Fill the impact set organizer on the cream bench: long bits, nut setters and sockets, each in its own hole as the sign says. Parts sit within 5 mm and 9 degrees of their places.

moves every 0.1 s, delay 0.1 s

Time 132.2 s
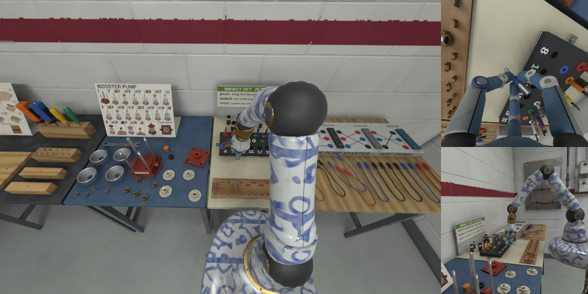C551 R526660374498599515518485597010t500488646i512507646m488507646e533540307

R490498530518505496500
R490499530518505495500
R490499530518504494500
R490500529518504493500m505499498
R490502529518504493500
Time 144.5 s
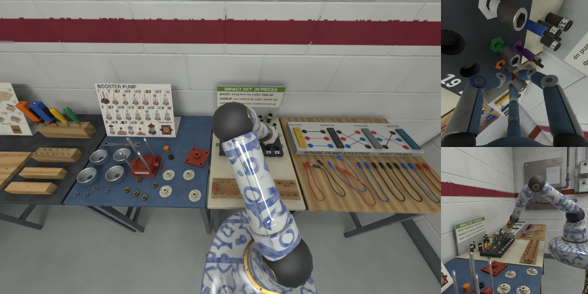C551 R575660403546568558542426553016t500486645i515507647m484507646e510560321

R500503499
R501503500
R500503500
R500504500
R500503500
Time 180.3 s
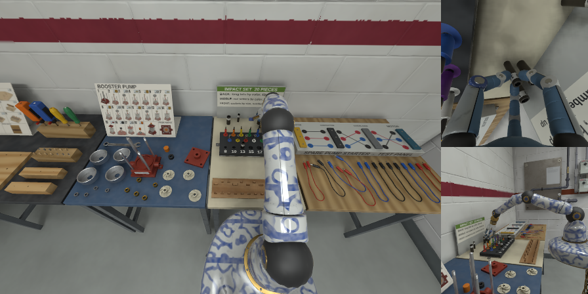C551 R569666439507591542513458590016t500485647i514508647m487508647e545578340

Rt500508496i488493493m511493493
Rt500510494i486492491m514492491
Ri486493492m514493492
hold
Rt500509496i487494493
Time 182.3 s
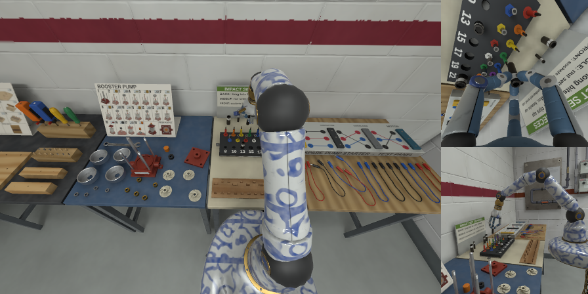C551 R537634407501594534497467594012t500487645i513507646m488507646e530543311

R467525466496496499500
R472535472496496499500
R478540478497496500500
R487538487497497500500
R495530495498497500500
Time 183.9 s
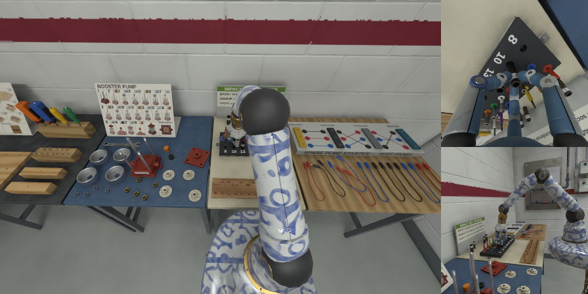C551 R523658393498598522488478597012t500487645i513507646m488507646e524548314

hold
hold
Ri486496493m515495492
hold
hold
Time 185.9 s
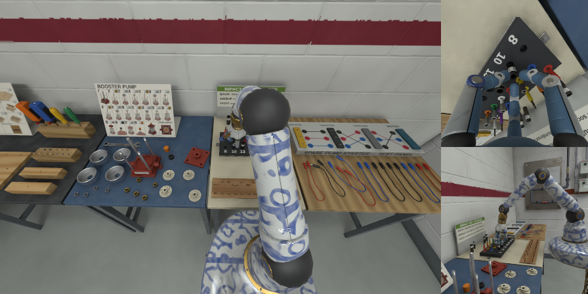C551 R523657394498597522489478597019t500483646i515509646m485509646e524548315

R496470539507500501500t500492500i506504500m493504500
R496479547508500501500t500493500
R495487552508499501500
R495493553508499502500i502501500
R495499553508500502500
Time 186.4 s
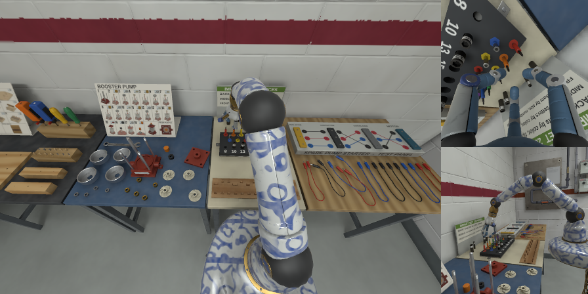C551 R521644418497594535488465593034t500475646i521513646m478513646e525552319

R495505553509500501500
R494513552509499501500
R495520548509499502500
R497525534508500502500
R499525520506500501500
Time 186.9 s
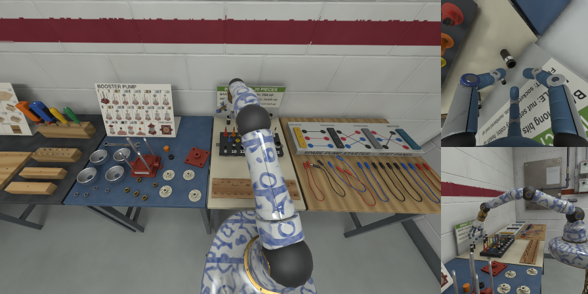C551 R519650445494588547489453587035t500475646i522513646m478513646e526572335

R499516509
hold
hold
R500500499501500500500
hold
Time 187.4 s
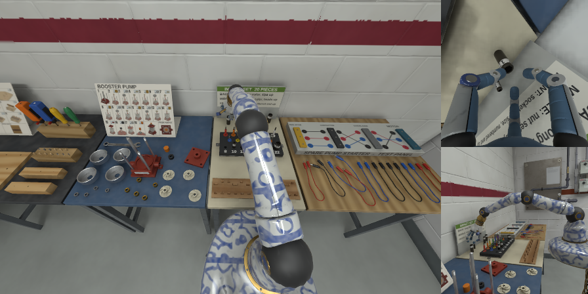C551 R518656448494586550489449585035t500475646i522513646m478513646e526579338

R500500500
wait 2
R501507500
R501515500
R501519500
R501520499
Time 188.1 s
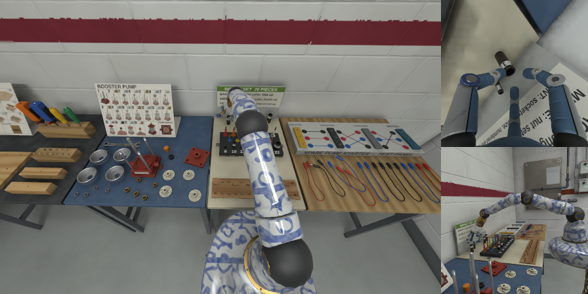C551 R518659448494586551489449585035t500475646i522513646m478513646e526580339

R500516499
R500511500
R500506500
hold
hold
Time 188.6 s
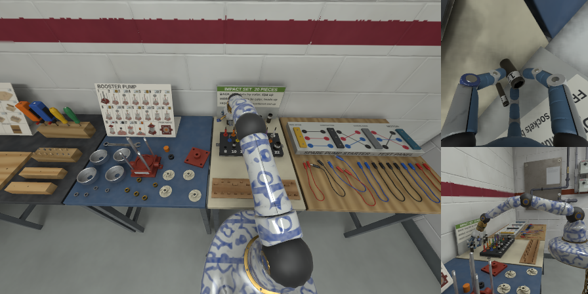C551 R519667448494586551489449585035t500475646i522513646m478513646e526584340

Rt500502500i498499500m502499500
Rt500504500i496498500m504498500
Rt500504500
Rt500504500i496497500m504498500
Rt500504500i496497500m504498500
Rt500502500i501500500m504498500
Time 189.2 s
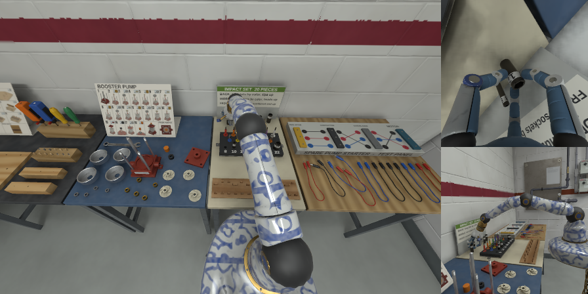C551 R519667448494586551489449585028t500478646i519511647m481511646e526583340

Ri498499499m500499500
Rt500507497i489494495m508495496
Rt500512494i482490490m515491491
Ri483490491m516491491
hold
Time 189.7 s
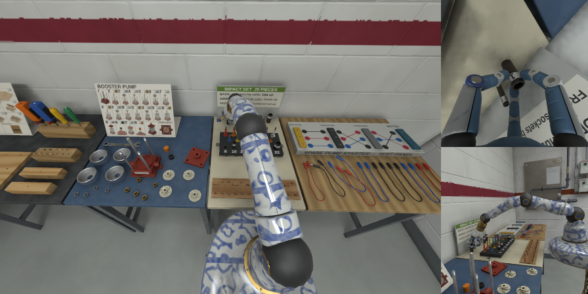C551 R519667448494586551489449585022t500482646i517510646m483509646e526583340

Rm516493492
hold
hold
R500490500
R501478499
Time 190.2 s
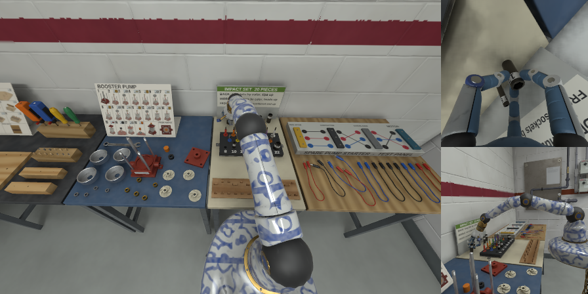C551 R519667448494586551489449585021t500482645i517509646m483509646e526583340

R504466493499501500500t500510496i482493491m517493491
R509458487499502500500
R515457479499502499500t500511495i480492490m519492490
R520460473498502499500t500513494i478490488m521491488
R523465468498502500500i477490487m522490487
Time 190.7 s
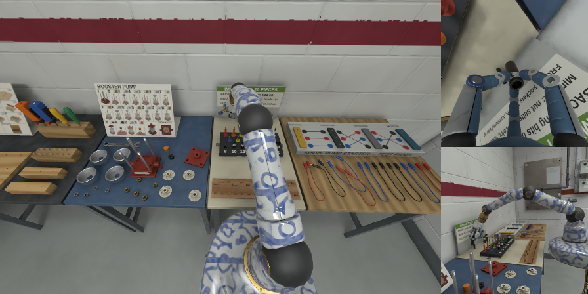C551 R522649443495586550491450586020t500483645i516509646m484509646e527570334

R525471465498502500500
R527478462498502499500m523491487
R528483460498502499500
R530490459497502499500e508473471
R531496458497503499500
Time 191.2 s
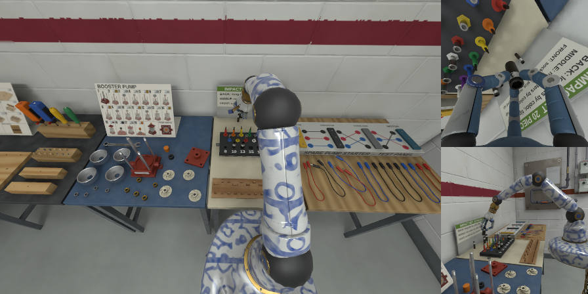C551 R537634421498588548494452587019t500484645i516509646m484509646e533546315

R530504459
R530511459498502500500
R528519461497502500500
R525526465497502499500
R520533472498502499500i476491487
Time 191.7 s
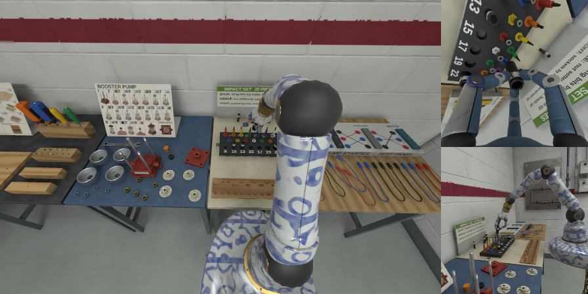C551 R551639401500589545497455589019t500484645i516509646m484509646e539539305

R516538478498502499500
R510535487498502500500
R504527494i476490486m524492486
R501515497
hold
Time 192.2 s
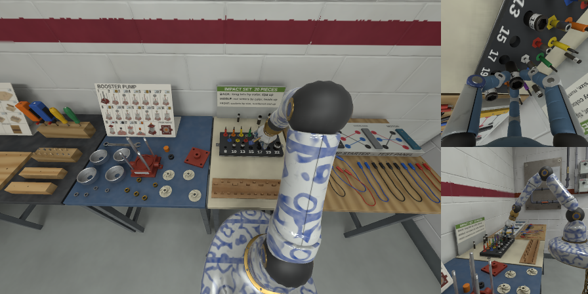C551 R558656391502590543499457590019t500484645i516509646m484509646e545541309

hold
hold
hold
R500499501495500500500
R500499502490500501500
R499500502488500502500t500511495i476491486
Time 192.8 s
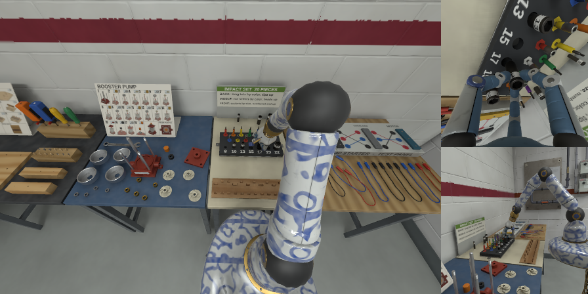C551 R558658391501592540499460592019t500484645i516509646m484510646e544542310

R500499502488500502500
R500499501492500501500
hold
hold
hold
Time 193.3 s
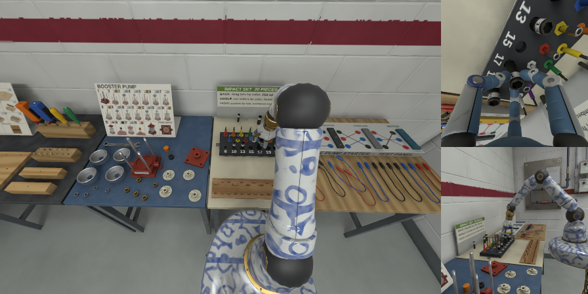C551 R558658391499597524500475597019t500484645i516509646m484510646e541546315

R500499500
hold
Rt500510495i475492486m525491486
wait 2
Rm524492486
R500500499
R500502499499500500500
R500502500
R500503500
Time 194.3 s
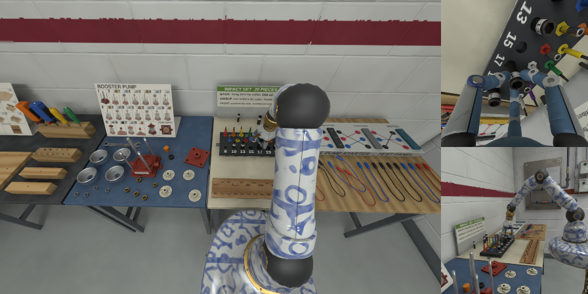C551 R558658391499597524500476597019t500484645i516510646m484510646e541546315

R500504499
R500503500
hold
hold
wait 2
R500504499t500509496m525492486
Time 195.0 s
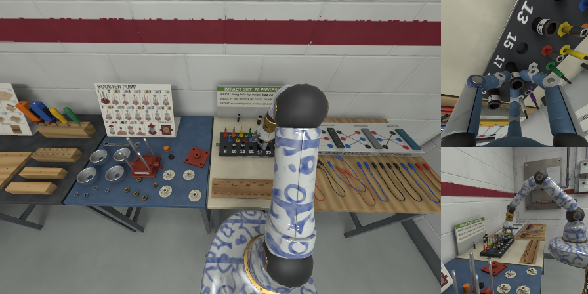C551 R558660391499597524500476597019t500484645i516510646m484510646e542547316

R500508499
R500508500
R501507500t500507497i481493490m518493490
R501505500t500502499i493498497m507498497
R500502500t500499500i501500500m500501500
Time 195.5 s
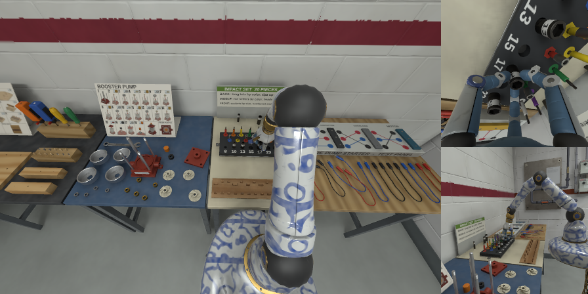C551 R559664391499597524500476597020t500484645i516509646m484509646e542548318

Rt500499500i501501500m499501500
Rt500498500i501501500m499501500
Rt500498500i501501500m499501500
hold
R500498500
R500487499
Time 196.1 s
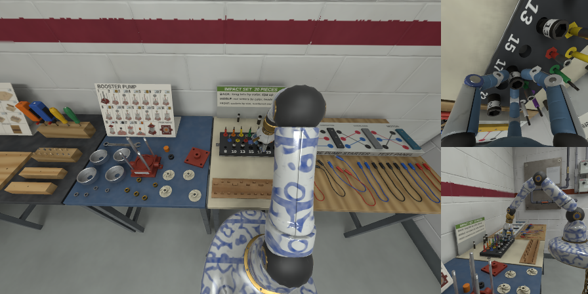C551 R558664391499597524500476597026t500481646i519511647m481511646e542548318

R501474501501501500500
R503466513504502499500t500498500i501501500m499500500
R504464528506503499500t500496501i502501500m498501500
R506470541506503500500
R507479548507503500500t500497501
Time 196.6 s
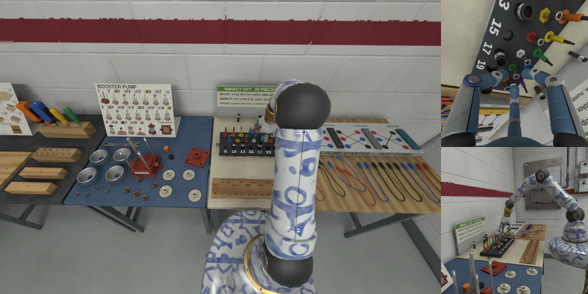C551 R560648403501595531504469595030t500477646i520512647m480512646e541546316

R508488552507503499500
R508493554508503499500
R508499555508503499500
R508505554508503499500
R508513552508503499500
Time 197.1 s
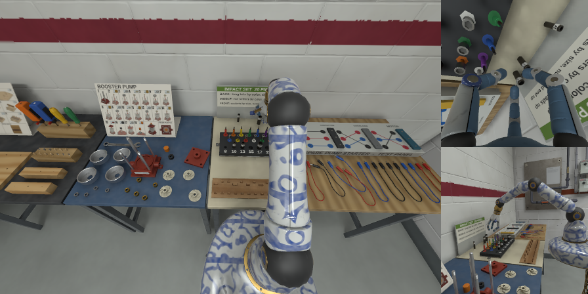C551 R565645431505591542508458590032t500476647i521512647m479512646e543562330

R507520548508503500500
R506525535507502500500
R504526521506502499500
R501517510
R500507503502500500500
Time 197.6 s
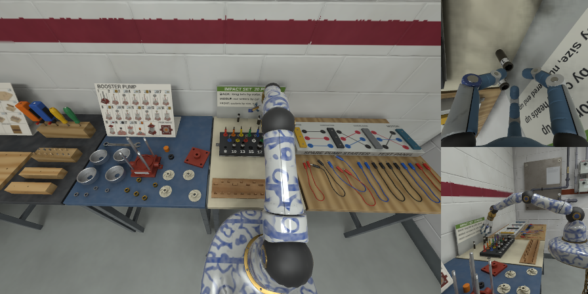C551 R568655448507587550511450586032t500476647i521512647m479512646e545578339

hold
hold
hold
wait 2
R500507500
R501514500
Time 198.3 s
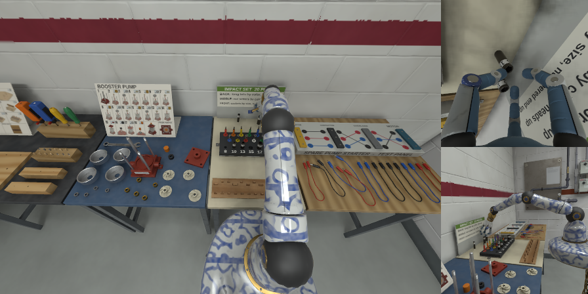C551 R568656448507586551511449585032t500476647i521512647m479512646e545579340

R501519500
R501519499
R500516499
R500511500
R500506500
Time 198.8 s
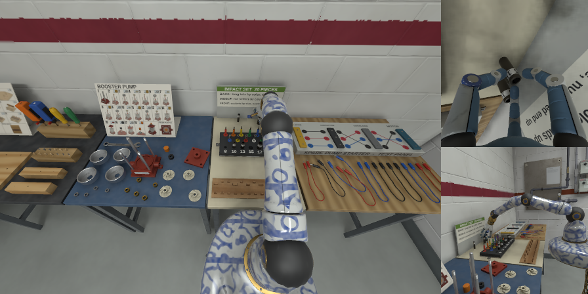C551 R568665448507586551511449585032t500476647i521512647m479512646e546583341

hold
hold
Rt500503500i497498500m502499500
Rt500505500i495497500m504498500
Rt500505500
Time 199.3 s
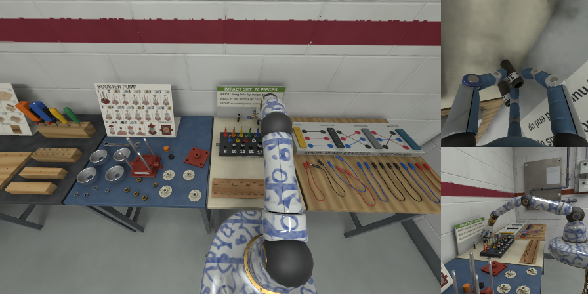C551 R568667448507586551511449585030t500477647i520511647m480512646e546584342

Rt500505500i495497500m504498500
Rt500500499i499500500m504498500
Rt500501500i498499499m500499500
Rt500506497i491495495m507495496
Rt500512495i485491492m513492493
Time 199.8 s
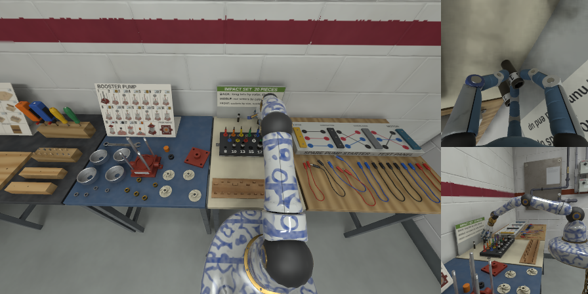C551 R568666448507586551511449585022t500482646i516509647m483509647e546584342

Ri485491492m514492492
Ri486492493m514493493
hold
Ri486493493
hold
R500498500
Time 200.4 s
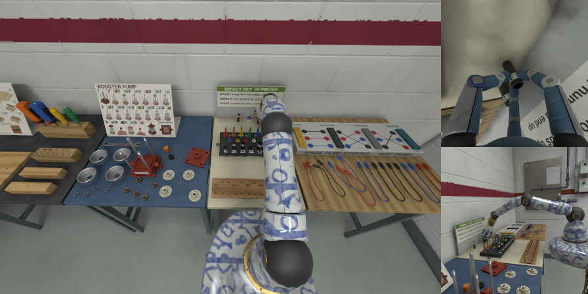C551 R568666448507586551511449585019t500484646i515508646m484509646e546584342

R500489500500499500500e497496498
R500478498500497500500
R498465492499493499500
R496456485499489499500t500509496i485494492m515494492
R492455477498487499500t500511495i483493491m517493491
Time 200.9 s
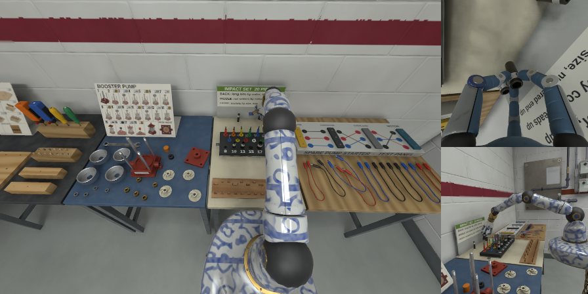C551 R567655446504586551504449586018t500484645i515508646m484508646e546578339

R490458470498486499500t500512494i481492489m519492489
R487464463498486499500t500512494i480491489m520491489
R486470458497486499500
R484479454497486500500
R483487452497486500500
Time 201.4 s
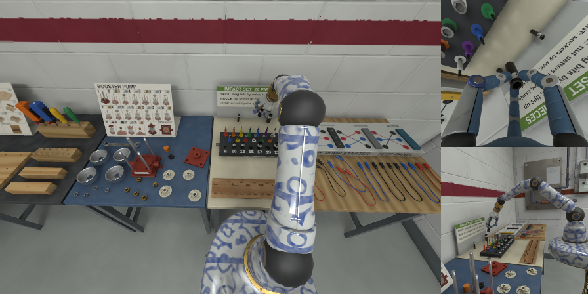C551 R559635425492588547479452585017t500485645i515508646m484509646e548551320

R483497450497486499500
R483506451497486499500
R483517454497486500500
R485526458497486500500
R489536465497486499500i479492489
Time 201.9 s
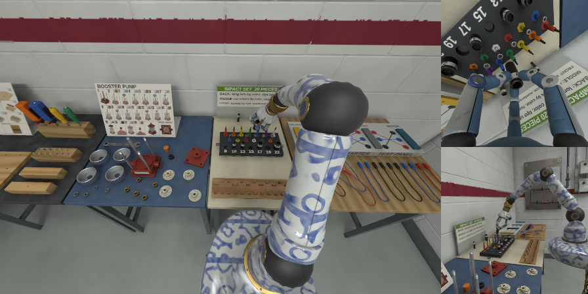C551 R551638402482589542460455580017t500485645i515508646m484509646e550541307

R492541474497487499500
R495538485498490499500
R498529494499493500500
R499516498499496500500
R500504499
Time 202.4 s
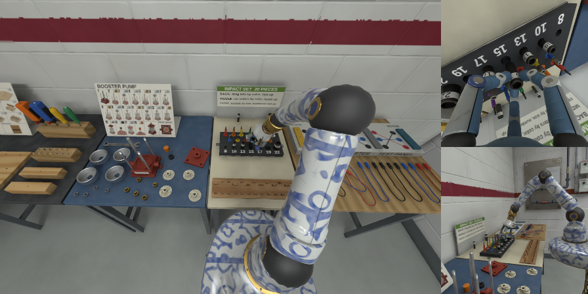C551 R547657392476591535445458572017t500485645i514508646m484509646e557544310

R500499499i479492488m521492489
hold
hold
hold
R499499500496500498500
R499499501493500496500
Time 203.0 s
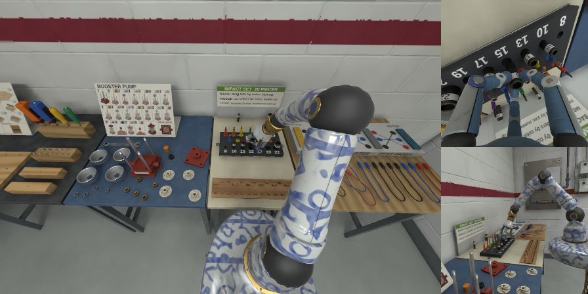C551 R547657392476591534444458572017t500486645i514509646m484509646e557544311

R498500501491500495500
R499500501492500495500e479504510
R499499501495500496500
R499499500
hold
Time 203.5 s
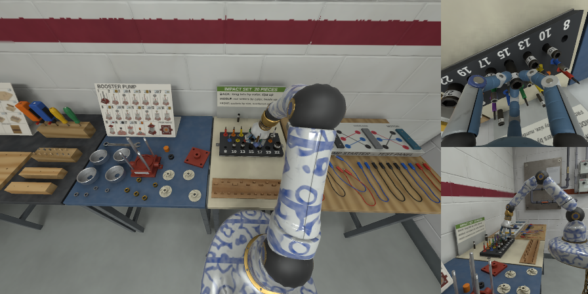C551 R547657392484596522441473576017t500486645i514509646m484509646e548546315

Ri478493488m522492488
hold
hold
Rt499510495m521493489
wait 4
R499500500
hold
hold
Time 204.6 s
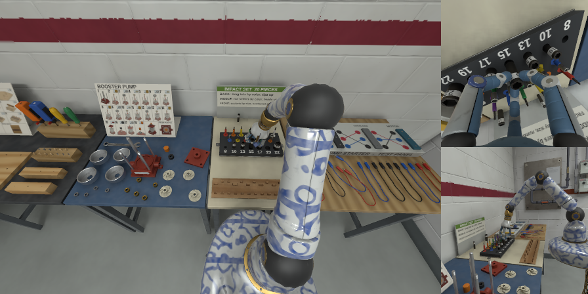C551 R547658392484596522441473576017t500486645i514509646m484510646e548546315

hold
R501500499
R501501499499500500500
R501502499t499509496
R500502500
R500503500
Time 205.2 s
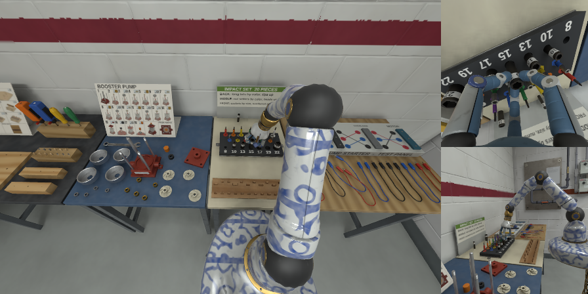C551 R547658392484596521441473577017t500486645i514509646m484510646e548546315

R500504500
R500503499
hold
R500499500
hold
hold
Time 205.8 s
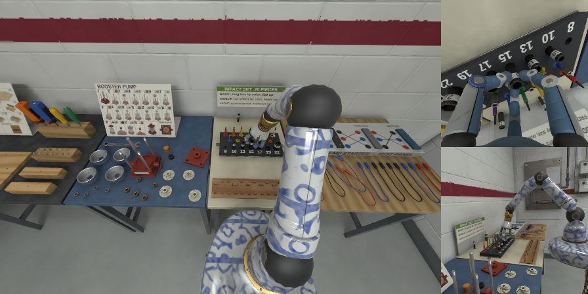C551 R547660392484596521441473577017t500486645i514509646m484510646e548547316

hold
R500504500t499508496i477493487m522493488
R500508500
R500509500
R500508499t499506497i483494491m516494492
R500505499t500502499i494498498m506498498
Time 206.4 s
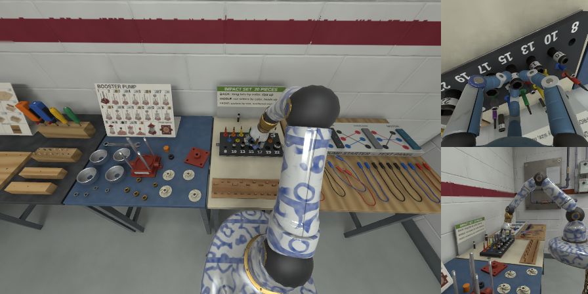C551 R547663392484596521441473576017t500486645i514509646m484510646e548548317

R500502500t500499500i501500500m500501500
Rt500499500i501501500m499501500
Rt500498500i501501500m499501500
Rt500498500i501501500m499501500
Rt500498500
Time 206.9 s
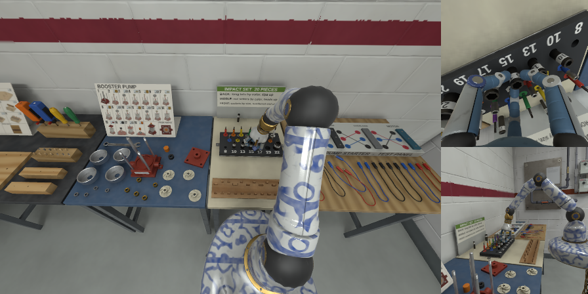C551 R547664392484596521441473576022t500484645i516510647m482511647e549549318

hold
hold
hold
hold
R501488499
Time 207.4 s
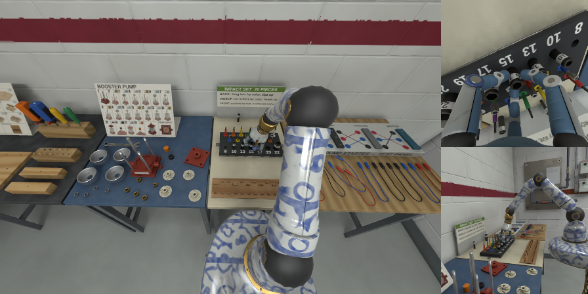C551 R547664392484596521441473576024t500482645i517511647m481511647e549549318

R501476501501502500500
R499467511503506501500t500499500i501501499
R495465524505509502500t500498501i500499500m500499500
R492471535507511503500m501499500
R491479543507512503500i500499500
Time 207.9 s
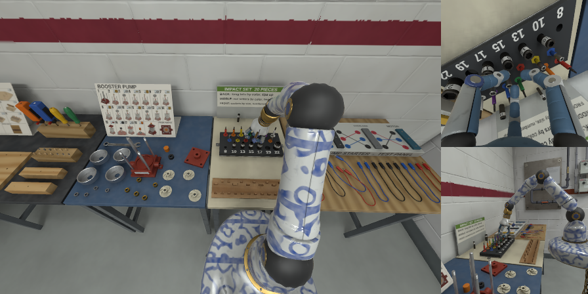C551 R546652397484595526448469580025t500481646i517511646m481511647e546545314

R489487547507512503500
R488492549507512502500
R489495549508513502500
R489499550508513503500
R488503550508512503500
